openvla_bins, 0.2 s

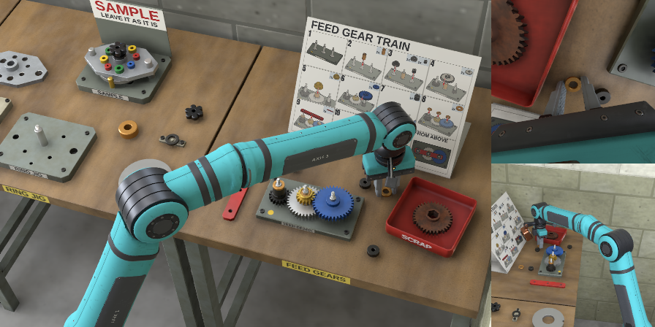R 333 61 1937, 8 64 77, -98 18 -4, 27. Camera 1565, -8 -64 -77

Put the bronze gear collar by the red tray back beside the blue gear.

128 128 128 128 128 128 44
